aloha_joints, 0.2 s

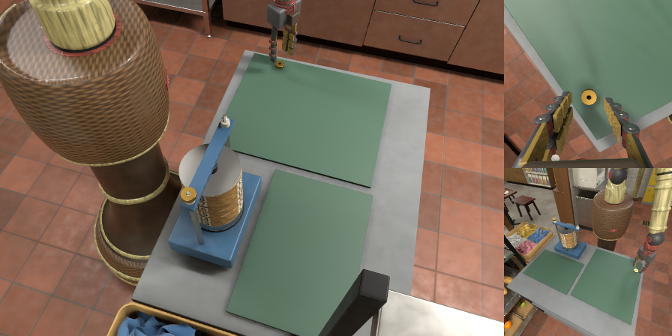R joints -14 30 43 84 0 22 68, 554 130 73, 0 0 -100, -82 -57 0, 50. Torso joints 423. Base. Camera 329 -854 959, 7 54 -84, 99 -14 0
[-0.241, 0.529, 0.759, 1.467, 0.006, 0.381, 1.195, 0.38, 0.423, 0.000, 0.000, 0.000]

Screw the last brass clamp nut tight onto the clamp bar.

[-0.242, 0.543, 0.762, 1.458, 0.005, 0.372, 1.197, 0.38, 0.423, 0.000, 0.000, 0.000]
